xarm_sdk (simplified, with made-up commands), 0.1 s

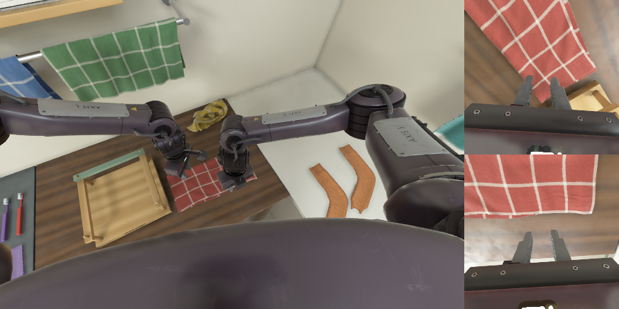R 359 -54 854, -3 -2 -100, 34 -94 1, 30. L 434 120 868, -1 -2 -100, -92 38 0, 28. Base. Head -8 60. Camera 123 -9 1506, 49 -7 -87, -14 -99 0
right.set_servo_cartesian([358.9, -54.2, 853.8, 179.6, 2.0, 19.7])
right.set_gripper_position(229)
left.set_servo_cartesian([433.9, 119.6, 868.5, 179.9, -1.3, -112.5])
left.set_gripper_position(219)
base.move(0.0, 0.0, 0.0)
head.move(-7.9, 60.1)

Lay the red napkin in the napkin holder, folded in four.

right.set_servo_cartesian([356.8, -50.5, 855.6, 179.5, 2.1, 19.7])
left.set_servo_cartesian([440.2, 118.0, 871.8, 180.3, -1.1, -115.2])
